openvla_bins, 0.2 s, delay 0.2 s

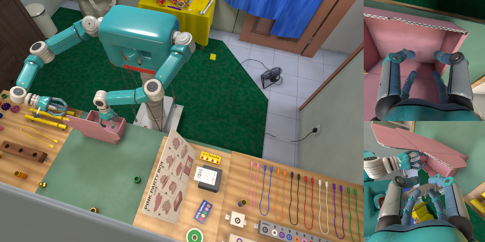R -654 -64 1173, 81 32 50, -44 -24 87, 27, tips 0 -20 123, 20 0 123, 0 20 123, -20 0 123. L -439 13 1288, -5 62 79, 78 -47 42, 53, tips 0 33 123, 33 0 124, 0 -33 123, -33 0 124. Base. Camera 1253, 1 -47 -88

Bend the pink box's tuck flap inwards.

131 134 112 139 155 140 56 128 128 128 128 128 128 128 128 128 128 128 128 127 137 144 127 133 135 106 128 128 128 128 128 128 128 128 128 128 128 128 128 128 128
